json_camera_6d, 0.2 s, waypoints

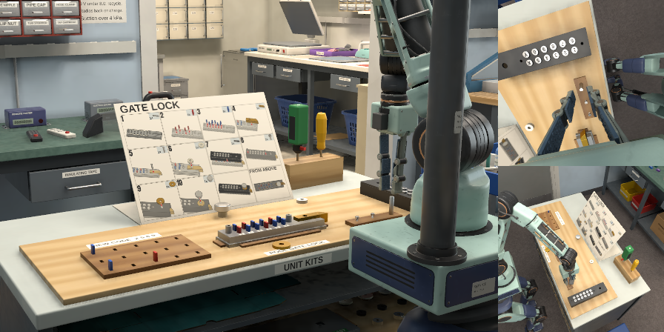R 326 38 1657, 0 97 23, 51 20 -84, 30. Base. Camera 1395, 0 -97 -23
{"arm": {"position": [0.326, 0.038, 1.657], "rotation": [0.863, -0.112, 0.493, 0.505, 0.197, -0.840], "gripper": 0.030}, "base": [0.000, 0.000, 0.000]}

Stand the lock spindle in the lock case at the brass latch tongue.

{"arm": {"position": [0.328, 0.039, 1.658], "rotation": [0.863, -0.116, 0.491, 0.504, 0.199, -0.840], "gripper": 0.030}, "base": [0.000, 0.000, 0.000]}
